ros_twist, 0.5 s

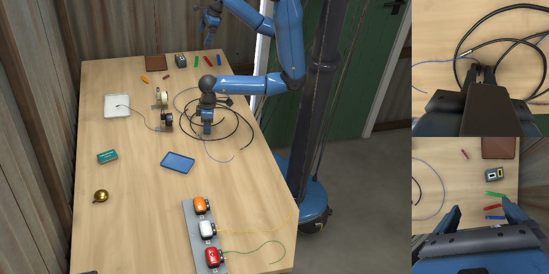R 434 -185 194, 34 3 -94, 54 -82 17, 94. L 290 268 12, 0 0 -100, 22 -98 0, 20. Base. Camera -36 1512 1081, 20 -73 -65, -96 -27 1

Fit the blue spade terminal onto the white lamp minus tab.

right_twist: {linear: {x: 0.000, y: 0.000, z: 0.000}, angular: {x: 0.00, y: 0.00, z: 0.00}}
right_gripper: {position: 0.094}
left_twist: {linear: {x: 0.000, y: 0.000, z: 0.000}, angular: {x: 0.00, y: 0.00, z: 0.00}}
left_gripper: {position: 0.000}
cmd_vel: {linear: {x: 0.000, y: 0.000}, angular: {z: 0.000}}
